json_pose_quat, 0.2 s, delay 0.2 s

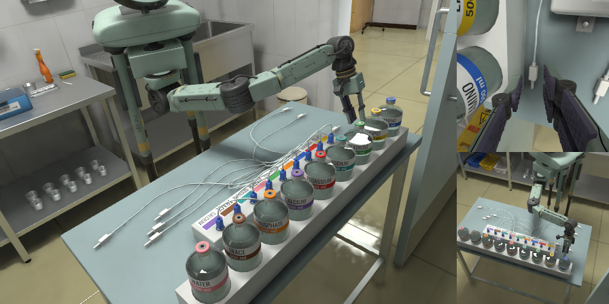R 595 590 103, 25 18 -95, -83 -47 -30, 26. Base. Camera 1464 -99 666, -82 21 -53, 31 94 -12
{"arm": {"position": [0.595, 0.590, 0.103], "rotation": [0.142, -0.855, 0.495, -0.063], "gripper": 0.026}, "base": [0.000, 0.000, 0.000]}

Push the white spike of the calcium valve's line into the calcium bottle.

{"arm": {"position": [0.601, 0.605, 0.069], "rotation": [0.122, -0.841, 0.526, -0.037]}}
